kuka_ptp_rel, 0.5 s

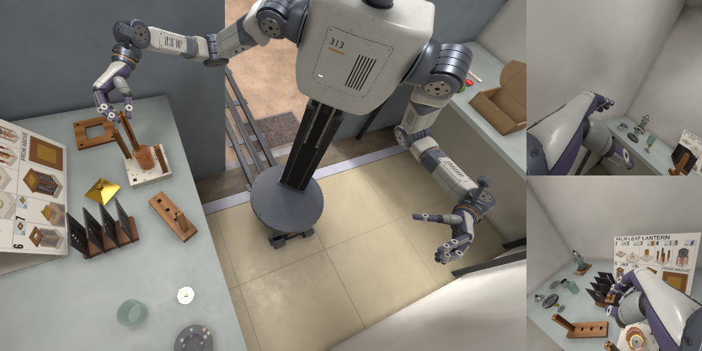R joints -18 41 50 113 75 -67 38, 444 -501 299, 47 61 -64, 80 -60 1, 13, tips 15 34 124, 22 61 126, 4 62 125, -13 55 122, -28 57 110. L joints -23 14 44 113 116 -62 -13, 384 360 256, 43 -88 -19, -85 -34 -40, 96, tips 15 12 123, 21 -106 124, 4 -106 125, -13 -107 122, -28 -104 102. Torso joints 788. Base. Camera 783 -21 855, -52 -10 -85, -38 92 12

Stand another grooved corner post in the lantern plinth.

R: PTP_REL {A1 -7.71, A2 -9.89, A3 12.30, A4 5.13, A5 2.40, A6 -3.15, A7 -5.03}
R: GRIP(0.0)
L: PTP_REL {A1 0.02, A2 0.02, A3 -0.07, A4 0.03, A5 -0.08, A6 0.07, A7 0.04}
